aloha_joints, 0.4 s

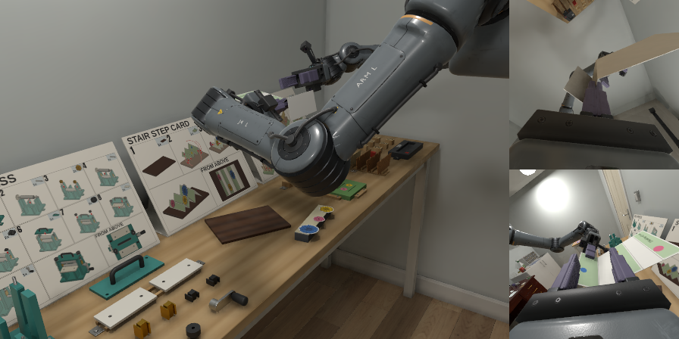R joints 47 43 -58 91 -32 43 -117, 519 -38 1201, -1 100 1, 96 1 -27, 56. L joints 26 36 -27 90 -63 35 -17, 481 72 1159, 0 -100 0, 73 0 69, 0. Torso joints 657. Base. Camera -124 979 1396, 57 -74 -35, -80 -60 -3
[0.458, 0.621, -0.476, 1.576, -1.092, 0.618, -0.291, 0.00, 0.819, 0.755, -1.007, 1.583, -0.565, 0.757, -2.044, 0.59, 0.657, 0.000, 0.000, 0.000]

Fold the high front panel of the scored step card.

[0.464, 0.633, -0.493, 1.583, -1.072, 0.625, -0.377, 0.00, 0.838, 0.832, -1.016, 1.604, -0.591, 0.787, -2.071, 0.77, 0.657, 0.000, 0.000, 0.000]
